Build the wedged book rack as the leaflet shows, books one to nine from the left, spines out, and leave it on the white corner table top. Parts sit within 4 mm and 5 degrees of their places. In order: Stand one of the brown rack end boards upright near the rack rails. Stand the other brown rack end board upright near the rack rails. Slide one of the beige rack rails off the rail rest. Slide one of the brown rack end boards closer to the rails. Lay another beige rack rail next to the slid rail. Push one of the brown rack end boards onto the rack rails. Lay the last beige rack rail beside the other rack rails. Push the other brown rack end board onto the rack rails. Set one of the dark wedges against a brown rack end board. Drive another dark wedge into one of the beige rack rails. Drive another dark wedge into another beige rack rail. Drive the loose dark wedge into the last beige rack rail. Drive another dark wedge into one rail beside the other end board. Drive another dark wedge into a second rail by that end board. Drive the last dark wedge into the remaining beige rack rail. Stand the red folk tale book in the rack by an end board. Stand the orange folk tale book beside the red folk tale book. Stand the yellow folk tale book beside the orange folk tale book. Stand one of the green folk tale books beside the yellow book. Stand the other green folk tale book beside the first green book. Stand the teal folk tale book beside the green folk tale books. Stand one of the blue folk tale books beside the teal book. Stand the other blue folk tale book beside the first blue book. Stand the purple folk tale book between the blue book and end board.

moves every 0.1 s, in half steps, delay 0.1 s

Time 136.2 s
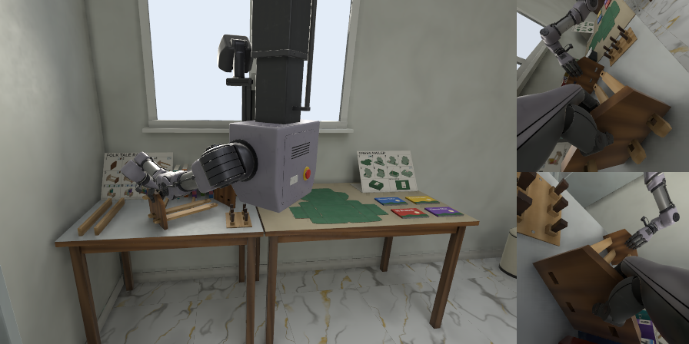C516 R452631631459585533437500422012t516532624i522560626m505558625r489555622l471553609e539609580 L378631564481592535415503447012t515471624i521443625m505444626r489446622l471447609e427584487

R447498443494512504500
R466506451496512505500
R488506473
R499502491499502502500
hold
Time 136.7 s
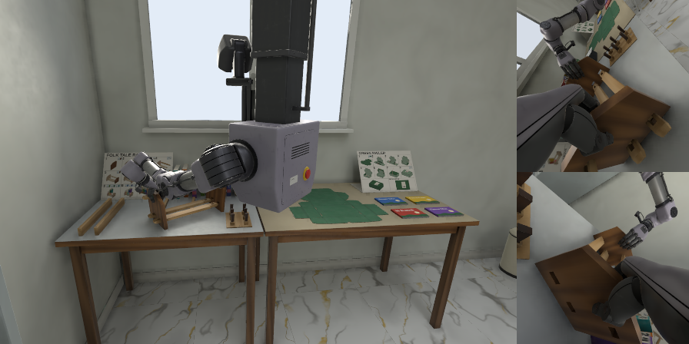C516 R443631620458584534431495428012t516532624i522560626m505558625r489555622l471553609e535615572 L378631564481592535415503447012t515471624i521443625m505444626r489446622l471447609e427583487

hold
hold
hold
R495500496501496496500
R490502492502492494500t501531486l500501500
